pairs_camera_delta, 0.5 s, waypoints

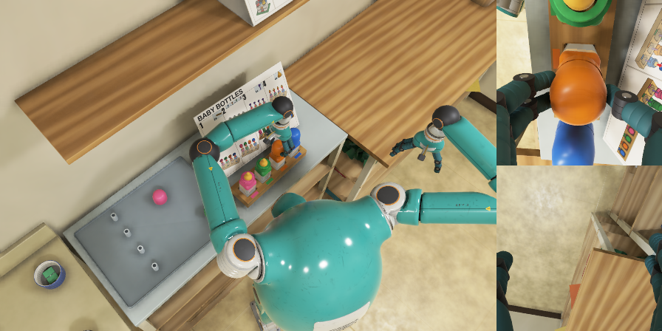R 555 -19 1369, -1 49 87, -88 -42 23, 126, tips 0 -75 146, 12 74 147, -12 74 147. L 113 -69 1539, 1 51 86, -70 -61 37, 42, tips 0 30 145, 12 -29 146, -12 -29 145. Base. Camera 1453, 2 -49 -87

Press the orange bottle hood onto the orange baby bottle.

R: position x=+0 y=-1 z=+0 rotation rx=+0.1 ry=-0.1 rz=+0.0 | L: position x=+0 y=+1 z=+2 rotation rx=+0.2 ry=-0.6 rz=+0.3 grip=-15 thumb thumb_x=+0 thumb_y=-27 thumb_z=-9 index index_x=+0 index_y=+21 index_z=-6 middle middle_x=+0 middle_y=+21 middle_z=-6 | base forward=+0 left=+0 turn_left=+0.0
